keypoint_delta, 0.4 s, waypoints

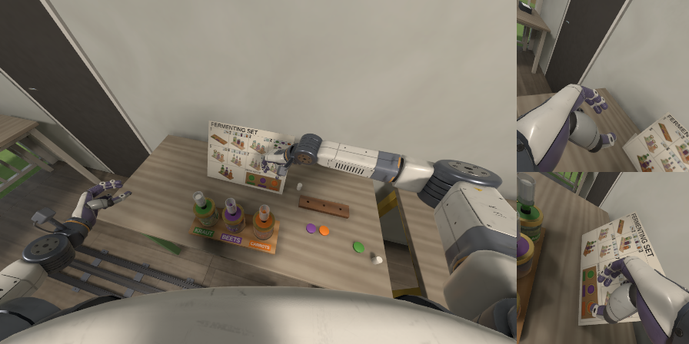R 55 551 427, -3 100 1, -75 -3 67, 40, tips 15 19 125, 23 74 125, 6 74 125, -9 40 66, -21 39 59. L -461 494 312, 56 34 75, 80 0 -60, 45, tips 15 -17 125, 23 -77 125, 6 -76 125, -10 -40 66, -22 -39 60. Base. Head 0 52. Camera 769, 0 79 62, 100 0 0

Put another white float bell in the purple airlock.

R632556551493501490510500516t500500500i500500500m500500500l499500499 L500500500t500500500i500500500m500500500r500500501l500500500 B500500500
